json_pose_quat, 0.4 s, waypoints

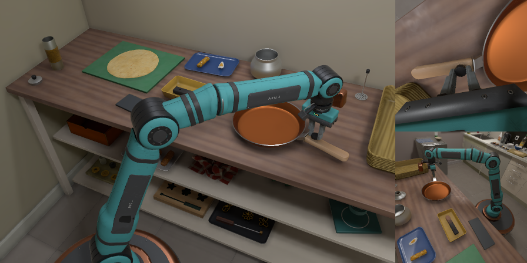R 795 -309 79, 0 0 -100, -13 99 0, 24. Camera -132 -831 1034, 45 58 -67, 75 -66 -7
{"arm": {"position": [0.795, -0.309, 0.079], "rotation": [0.001, -0.065, 0.998, 0.001], "gripper": 0.024}}

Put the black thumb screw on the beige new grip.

{"arm": {"position": [0.795, -0.311, 0.078], "rotation": [0.000, 0.437, 0.900, 0.001], "gripper": 0.000}}
